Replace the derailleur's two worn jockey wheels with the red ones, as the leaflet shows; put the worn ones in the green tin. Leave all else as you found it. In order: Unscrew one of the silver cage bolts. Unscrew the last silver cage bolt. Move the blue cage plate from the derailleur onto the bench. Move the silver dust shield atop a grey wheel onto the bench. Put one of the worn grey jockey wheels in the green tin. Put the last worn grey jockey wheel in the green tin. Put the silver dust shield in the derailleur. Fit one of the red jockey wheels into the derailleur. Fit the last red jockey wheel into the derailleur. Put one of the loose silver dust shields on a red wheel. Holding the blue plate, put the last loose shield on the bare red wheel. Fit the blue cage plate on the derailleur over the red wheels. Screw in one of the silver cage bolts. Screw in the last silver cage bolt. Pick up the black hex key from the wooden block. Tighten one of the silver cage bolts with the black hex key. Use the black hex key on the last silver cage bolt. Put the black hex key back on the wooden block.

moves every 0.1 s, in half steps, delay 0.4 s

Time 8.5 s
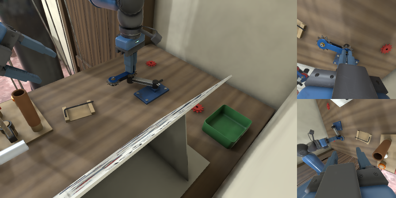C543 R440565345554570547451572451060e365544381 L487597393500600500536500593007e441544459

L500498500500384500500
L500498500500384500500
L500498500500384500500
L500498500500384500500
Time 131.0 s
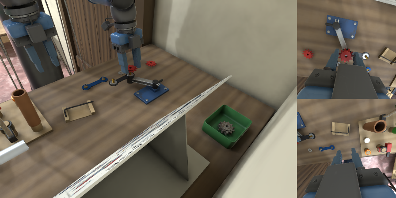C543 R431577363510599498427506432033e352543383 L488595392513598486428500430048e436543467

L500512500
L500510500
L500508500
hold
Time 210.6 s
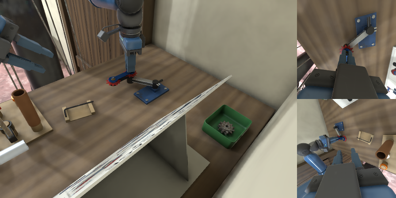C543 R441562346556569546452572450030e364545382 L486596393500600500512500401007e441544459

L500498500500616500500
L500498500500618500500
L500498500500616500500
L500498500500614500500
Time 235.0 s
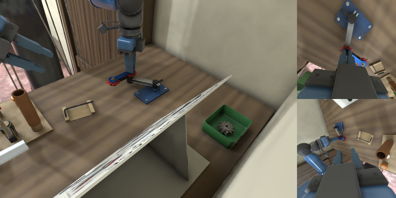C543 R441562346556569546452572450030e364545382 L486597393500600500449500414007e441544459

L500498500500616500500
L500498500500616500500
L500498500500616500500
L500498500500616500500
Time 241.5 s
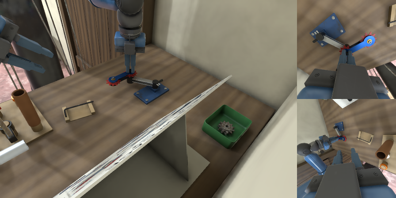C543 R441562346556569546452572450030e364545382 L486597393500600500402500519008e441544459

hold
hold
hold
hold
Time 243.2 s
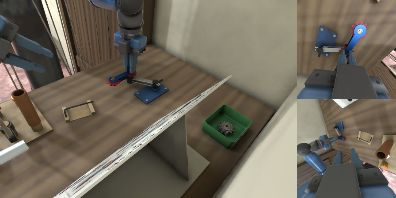C543 R441562346556569546452572450030e364545382 L486597393500600500412500548025e441544459

R507532513472478500500 L502466507500498500500
R511556524453460504500 L519462528500478500500
R515576530440442508500 L540476559500448500500
R517584534434430512500 L552488579500430500500
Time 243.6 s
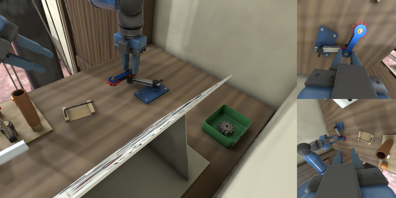C543 R441562346556570545452571449030e364545382 L486597393500600500412500548030e441544459

R517586534436424516500 L559492587502426501500
R515584532444422522500 L559492590503424500500
R515578530452422526500 L559492590501422498500
R513562523463434524500 L557494586501426498500
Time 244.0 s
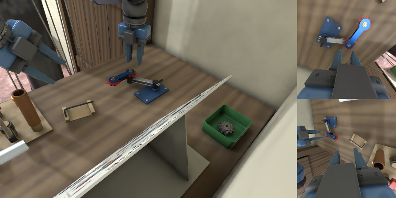C543 R444576352537587532476543413045e362544382 L492590402500600499403500523030e438544460

R508544516477454520500 L555494582503430500500
R505524509489474511500 L545494569503442500500
L531496548501460498500
R499500502 L516498525501478498500
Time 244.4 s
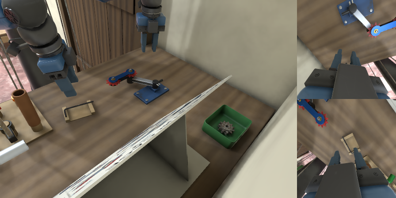C543 R447595359508599507529505404045e368545379 L506588421500600499406500466030e436544457

L505498509
hold
hold
hold
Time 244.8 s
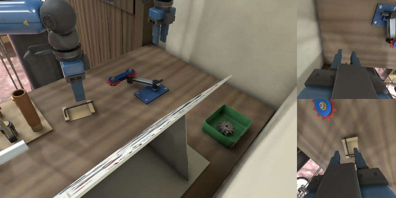C543 R449599361500600500545500410045e370544379 L514588434500600500425500433030e438544455

R500502500500500500479
R500520497
R501540496499498502500
R500544497
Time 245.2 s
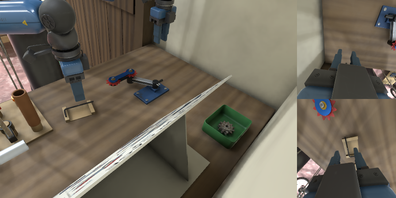C543 R448599361501600500544500410045e370544379 L515587435500600500426500432030e439544455

R501536498
R501530498
R500524500
R499514502
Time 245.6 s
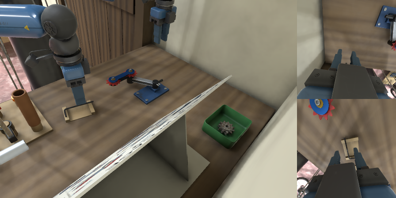C543 R448605360500600500545500411041e371544378 L515587435500600500426500432030e439544455

hold
hold
hold
R500498500500500500476
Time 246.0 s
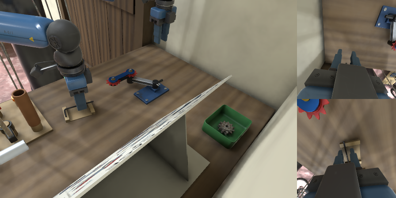C543 R449611360500600500545500411024e371544378 L515587435500600500426500432030e439544455

hold
hold
R500500500
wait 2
R501486498 L490498487496500502500
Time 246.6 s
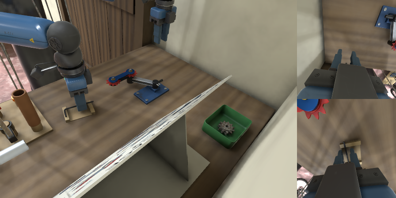C543 R449611360500600500545500411016e371544378 L515587435500600500426500432030e439544455

R501462498 L472492465491500508500
R507446498508516493500 L450486438483500515500
R515446497521544483500 L431480413475502519500
R524448496533566478500 L420476401472502519500
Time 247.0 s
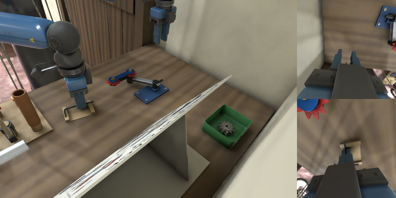C543 R449611360500600500545500411003e371544378 L514587435500600500426500432030e438544455

R528450494543574478500 L418474397471500520500
R531448494550576481500 L417474396471500523500
R533446493555574485500 L417472396472502526500
R532446492557570489500 L417472396475502529500
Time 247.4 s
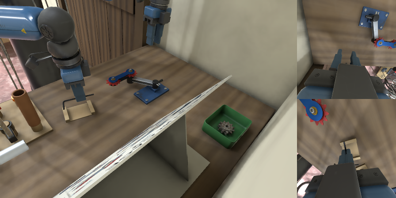C543 R451600359510599509524507403003e369545378 L502584419489598486427482434030e436544457

R530446491561564494500 L417472399478500531500
R526454493552552498500 L418472400478500531500
R517466495540536501500 L420472401479502529500
R510480497526520500500 L430474417483502525500
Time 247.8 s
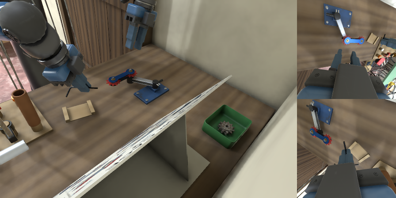C543 R458588358535587534472544415003e369545378 L483578396472590467432457441030e436544460

L452480442487500520500
L472488465490500513500
L488494486
hold
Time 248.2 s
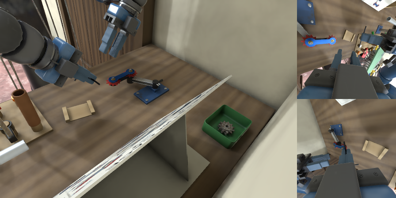C543 R463579356551572547449569450003e370544377 L465572375453577456443436449030e440544458

hold
hold
hold
L490514490
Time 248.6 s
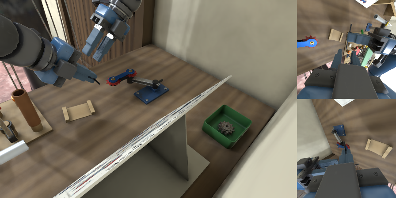C543 R463579356552571548448571452003e370544377 L460570369448571452448429452030e441544458

L481528480
L476534476
L476534476
L479532478
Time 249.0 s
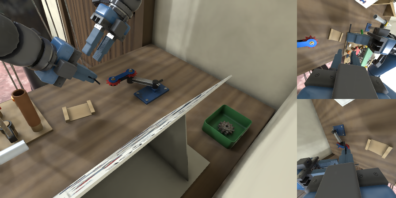C543 R463579356552571548448571452003e370544377 L459572368448571452448429452030e441544458

L482524484
L489512491
L497504498
hold
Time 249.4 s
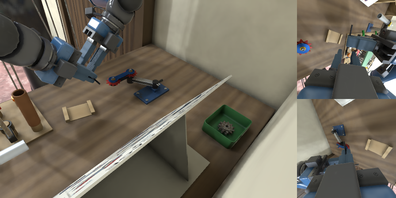C543 R463579356552571548448571452003e370544377 L454579363448571452448429452030e442544458

L500500500500500500470
hold
L500498500
hold
